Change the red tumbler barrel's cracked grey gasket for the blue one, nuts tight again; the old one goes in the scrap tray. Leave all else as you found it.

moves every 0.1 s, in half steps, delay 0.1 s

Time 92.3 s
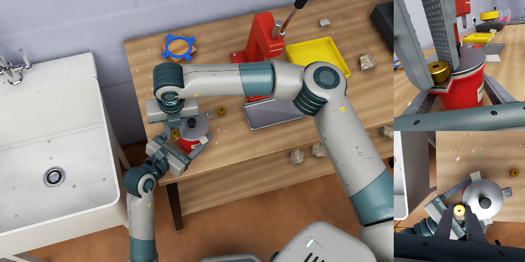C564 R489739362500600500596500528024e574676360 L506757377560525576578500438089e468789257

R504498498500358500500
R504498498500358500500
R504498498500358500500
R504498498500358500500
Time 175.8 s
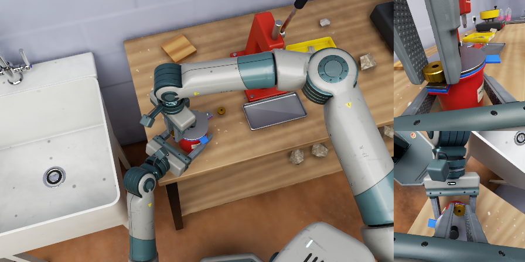C564 R489739362500600500442500582024e573660357 L506757377560526576579500438089e468790258

R505498497500642500500
R505498497499642498500
R505498497499642498500
R505498497499642498500e488466486
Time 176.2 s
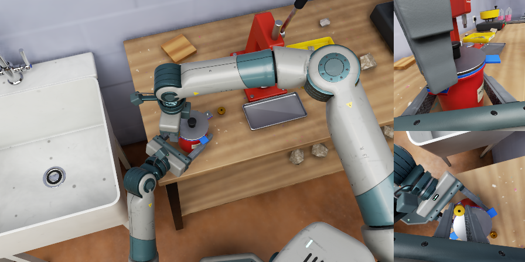C564 R489739362499600500522500598024e573656356 L506757377560526576579500438089e468790258

R505496497500642500500
R505496496500642500500
R505498496500642500500
R505498496500642500500
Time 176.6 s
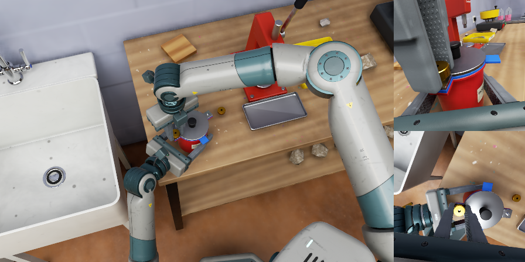C564 R489739362500600500587500549024e571649353 L506757377559526576579500438089e468789257

R505498496500642500500
R505496496500642500500
R504496494498642501500e478460473
R502496495500642500500
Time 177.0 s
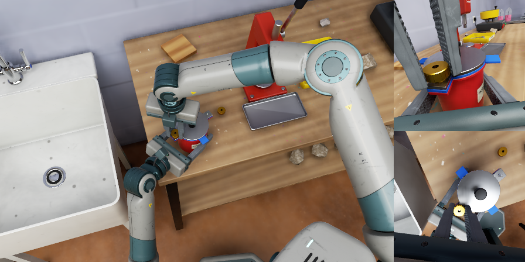C564 R489739362500600500591500458024e568641349 L506757377560526576579500438089e468789257

R502496495500640500500
R502496495500604500500
R502496495500560500500
hold
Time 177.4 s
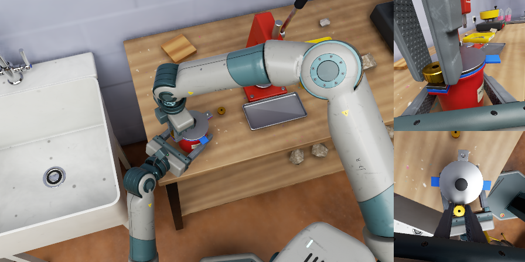C564 R489740362500600500547500412024e565635344 L506757377560526576579500438089e468790258

R503496496 L504498498
hold
hold
R503496496500498500513
hold
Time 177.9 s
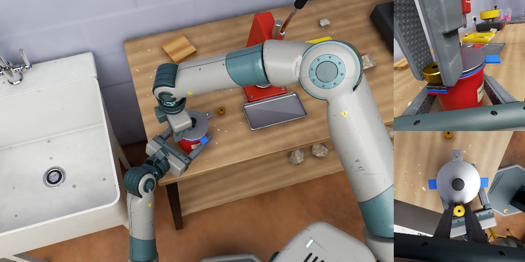C564 R489740362500600500544500410024e564635344 L506757377560526576579500438089e468790258

hold
hold
R502498499500482500500
R502498499500440500500
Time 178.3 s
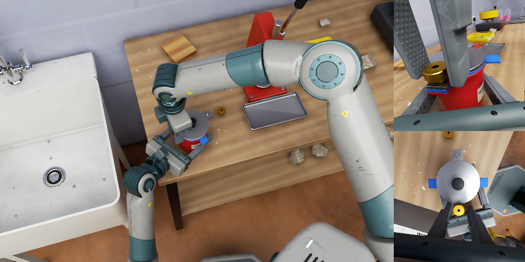C564 R489739362500600500545500411037e564635344 L506757377560526576578500438089e468789258

R501498497500398500500
R502498499500372500500
R504498498500362500500
R504498498500360500500
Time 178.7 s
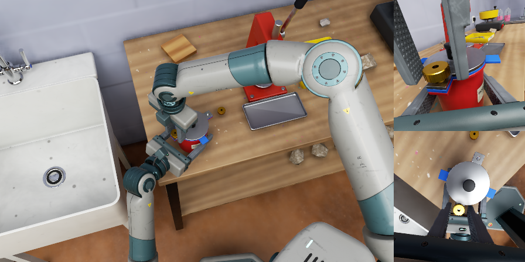C564 R489739362500600500581500442037e567640347 L506757377560526576578500438089e468790258

R504500498500358500500
R501500497500358500500
R502498499500358500500
R502498499500358500500e511536517
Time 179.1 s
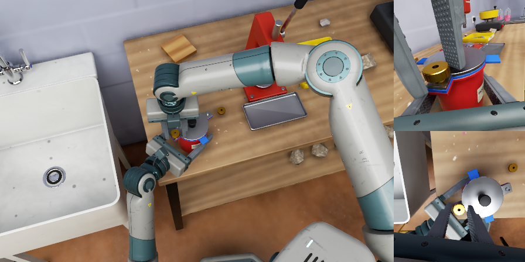C564 R489739362500600500598500521037e570647352 L506757377560526576578500438089e468790258

R503498496500358500500
R503498496500358500500
R501498497500358500500
R502498499500358500500
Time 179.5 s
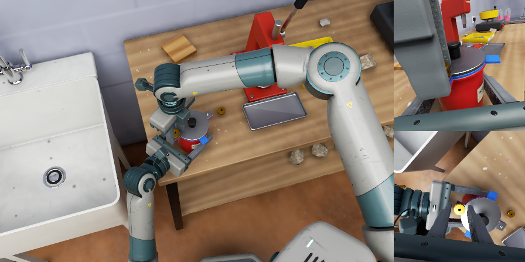C564 R489739362500600500541500591037e572654355 L506757377560526576578500438089e468789257

R502498499500360500500
R504498498500360500500
R504498498500358500500e504526507
R503498496500358500500
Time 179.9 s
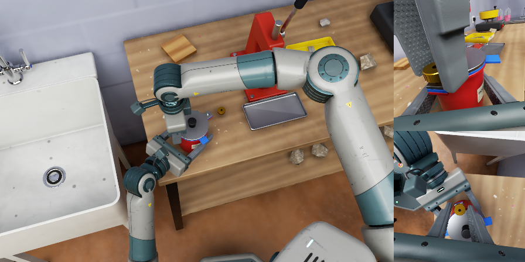C564 R489739362500600500470500595037e573659357 L506757377560526576578500438089e468789257

R501498497500358500500
R501498497500358500500
R501498497500358500500
R504500498500358500500
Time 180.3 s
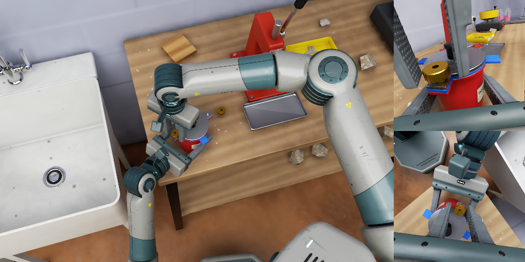C564 R489739362500600500409500541037e574663358 L506757377560526576578500438089e468790258

R502498499500358500500
R504498498500358500500e497518504
R501498497500358500500
R504498498502358499500
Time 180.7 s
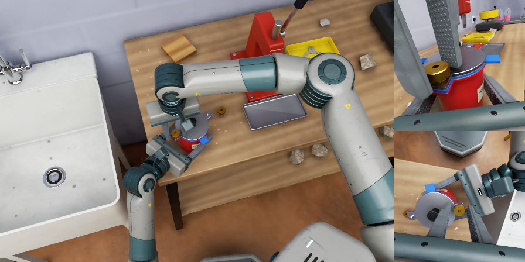C564 R489739362500600500409500460037e574667359 L506757377560526576578500438089e468790258

R504498498502376499500
R502498499502418499500
R501498497
R501498497500488500500
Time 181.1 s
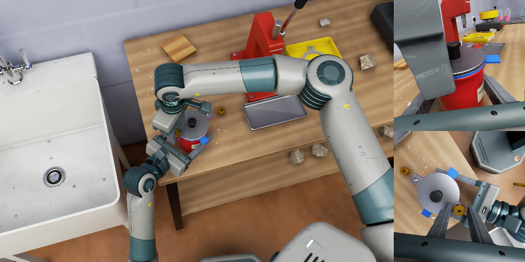C564 R489739362500600500458500409037e574669359 L506757377560526576578500438089e468789258

R504498498500498500463
R504498498
hold
hold
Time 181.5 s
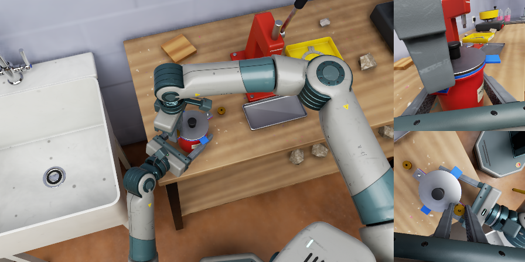C564 R489739362500600500463500407025e574669359 L506757377560526576578500438089e468789258

R503498496500518500500
R503498496500560500500
R503498496500602500500
R503498496500628500500
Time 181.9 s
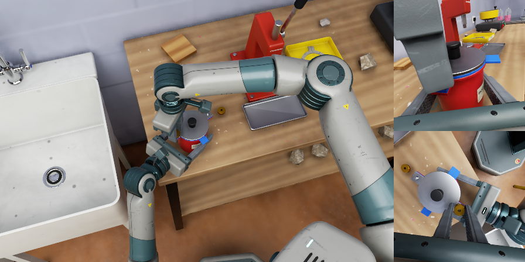C564 R489739362500600500453500412024e574669359 L506757377560526576578500438089e468789257

R503498496500638500500e498482496
R503498496500642500500
R504498498500642500500
R504498498500642500500
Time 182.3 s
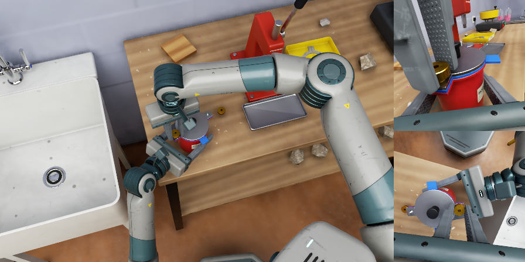C564 R489739362500600500404500470024e574666359 L506757377560526576578500438089e468789257

R504498498500642500500
R504498498500642500500e496474493
R504498498500642500500
R504498498500642500500
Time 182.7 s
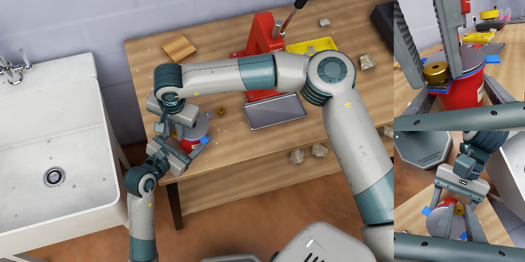C564 R489739362500600500414500551024e574662358 L506757377560526576578500438089e468789257

R504498498500642500500
R504498498500642500500
R504498498500642500500
R503498496500642500500
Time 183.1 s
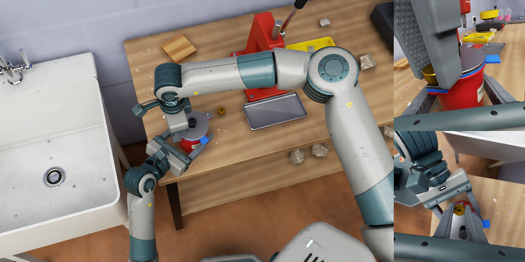C564 R489739362500600500480500598024e573658357 L506757377560526576578500438089e468789258

R503498496500642500500
R503498496500642500500e488466486
R503498496500642500500
R503498496500642500500
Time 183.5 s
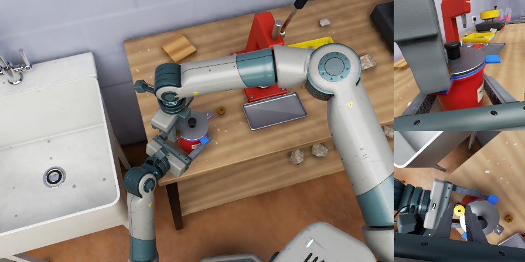C564 R489739362500600500560500580024e572653355 L506757377560526576578500438089e468789258

R503498496500642500500
R503496496500642500500
R503496496500642500500
R503496496500642500500
